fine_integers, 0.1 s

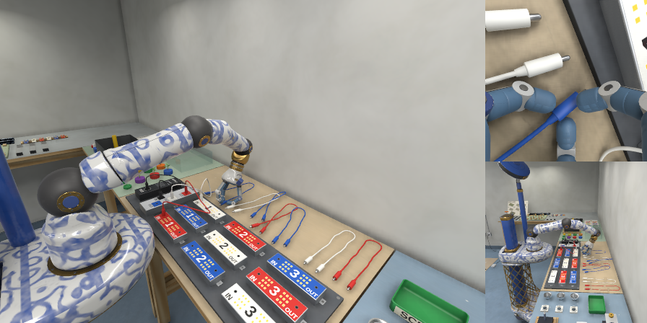R 549 76 6, -47 -4 -88, -53 81 24, 21, tips 0 -19 132, 16 9 133, -16 9 133. Base. Camera 42 -607 538, 62 69 -37, 75 -66 1
54930,7626,609,8233,-25249,-1497,2129,0,-1869,13230,1631,930,13278,-1601,922,13262,0,0,0

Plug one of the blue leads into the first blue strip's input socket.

54939,7638,408,8229,-25241,-1510,2141,0,-1957,13259,1652,936,13292,-1598,904,13308,-2,25,2
